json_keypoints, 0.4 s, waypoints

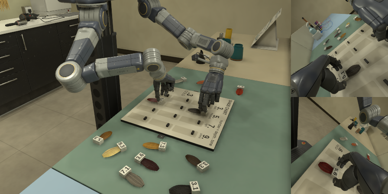R 389 -140 52, -1 2 -100, -11 99 2, 38, tips 15 20 124, 24 73 125, 6 74 125, -10 40 61, -22 40 54. L 586 -112 52, 2 0 -100, -10 99 0, 39, tips 15 -20 124, 23 -73 125, 6 -75 126, -10 -41 61, -22 -40 56. Base. Camera 852 -889 524, -52 71 -48, 81 58 -2
{"right": {"points": [390.3, -141.9, 171.6, 392.2, -169.0, 51.1, 385.9, -111.0, 52.1], "thumb": [14.8, 20.3, 124.2], "index": [23.7, 73.5, 125.0], "middle": [6.5, 73.8, 125.4], "ring": [-10.1, 40.1, 60.5], "little": [-21.9, 39.7, 54.0]}, "left": {"points": [584.3, -112.1, 171.9, 583.4, -82.1, 52.0, 589.4, -141.0, 51.9], "thumb": [15.2, -19.8, 124.3], "index": [23.5, -73.4, 125.4], "middle": [6.0, -74.7, 125.8], "ring": [-9.9, -40.8, 61.4], "little": [-21.5, -39.6, 55.6]}, "base": [0.0, 0.0, 0.000]}

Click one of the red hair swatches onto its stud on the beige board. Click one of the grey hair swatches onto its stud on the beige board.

{"right": {"points": [392.2, -160.6, 153.6, 394.6, -190.0, 33.5, 388.3, -130.9, 33.6], "thumb": [15.0, 20.3, 124.2], "index": [23.7, 73.0, 125.0], "middle": [6.4, 73.7, 125.4], "ring": [-10.1, 40.1, 63.4], "little": [-20.8, 39.4, 59.5]}, "left": {"points": [584.2, -91.2, 154.0, 580.6, -61.7, 34.0, 587.4, -120.5, 33.9], "thumb": [15.3, -19.7, 124.3], "index": [23.4, -72.9, 125.4], "middle": [6.0, -74.8, 125.8], "ring": [-9.9, -40.9, 64.2], "little": [-21.6, -39.5, 58.4]}, "base": [-0.1, 0.0, 0.000]}
